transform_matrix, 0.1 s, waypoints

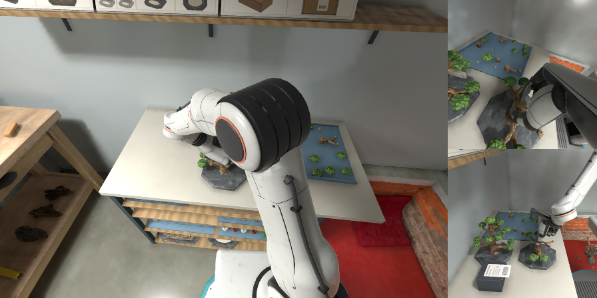R 557 167 124, 32 -6 -94, -18 -98 0, 21, tips 22 37 177, 22 97 179, 9 61 100, -14 58 89, -30 55 82. Base. Camera 19 160 786, 65 2 -76, 3 -100 0
matrix: 0.929 -0.185 0.322 0.557 -0.174 -0.983 -0.062 0.167 0.328 0.002 -0.945 0.124; gripper: 0.021; thumb: 0.022 0.037 0.177; index: 0.022 0.097 0.179; middle: 0.009 0.061 0.100; ring: -0.014 0.058 0.089; little: -0.030 0.055 0.082
base: 0.000 0.000 0.000

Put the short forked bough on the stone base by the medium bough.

matrix: 0.929 -0.184 0.322 0.557 -0.174 -0.983 -0.058 0.167 0.327 -0.002 -0.945 0.124; thumb: 0.022 0.036 0.177; index: 0.022 0.096 0.178; middle: 0.009 0.061 0.103; ring: -0.014 0.058 0.092; little: -0.030 0.055 0.084
